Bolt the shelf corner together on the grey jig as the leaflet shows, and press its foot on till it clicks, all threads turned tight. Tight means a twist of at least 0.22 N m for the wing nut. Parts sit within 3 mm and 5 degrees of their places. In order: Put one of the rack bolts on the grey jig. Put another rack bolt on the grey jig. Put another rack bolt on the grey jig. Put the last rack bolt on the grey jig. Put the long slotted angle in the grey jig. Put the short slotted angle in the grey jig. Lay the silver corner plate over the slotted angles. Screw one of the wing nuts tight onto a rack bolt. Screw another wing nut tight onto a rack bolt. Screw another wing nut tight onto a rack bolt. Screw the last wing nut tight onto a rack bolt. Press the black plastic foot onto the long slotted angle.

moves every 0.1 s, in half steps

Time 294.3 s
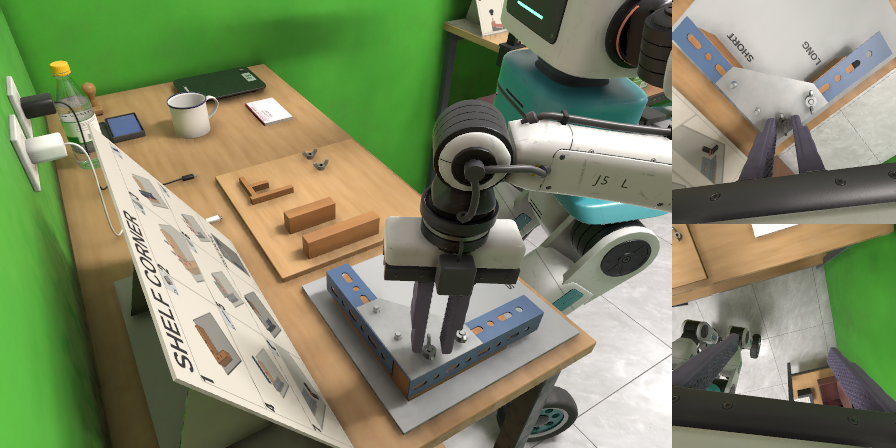C539 R520566556500600500489500599128e572531599 L527618339500600500600500497023e602557333

Re502500500 L493476525500486500500e486492501
L485478548500476500500e476490503
L479484571500464500500e466496506
L475492589500456498500e453504511
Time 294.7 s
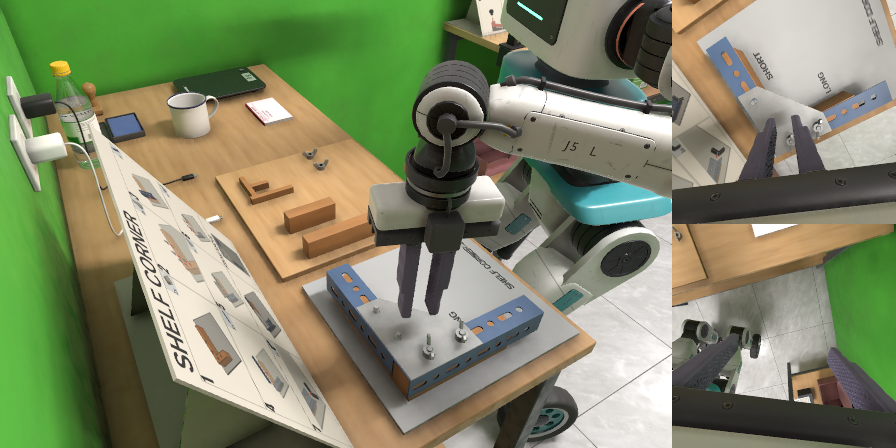C539 R520566556500600500489500599128e572531599 L523614351500600500598500519023e597556334

L472498597500452498500
L470500602500450500500
L470500602500450500500
L470500602502448500500
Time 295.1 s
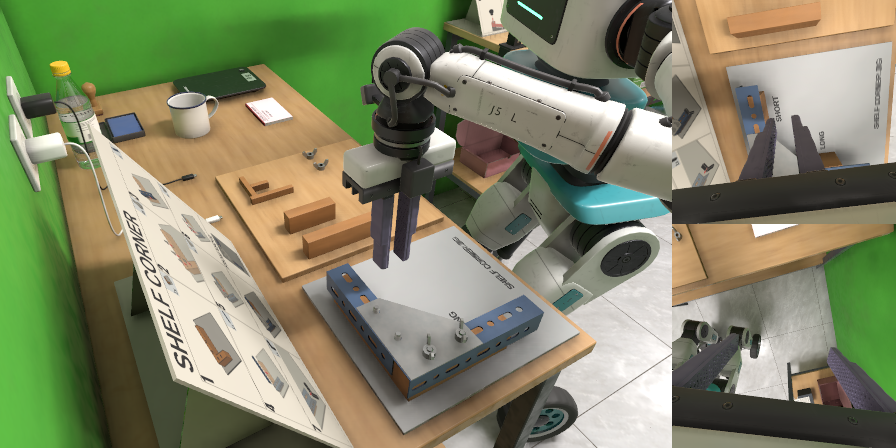C539 R520566556500600500489500599128e572531599 L516614373500600499584500553023e583558338

L470500602502448500500e433500531
L470500602502450500500
L470500602500450500500
L470500602500448500500
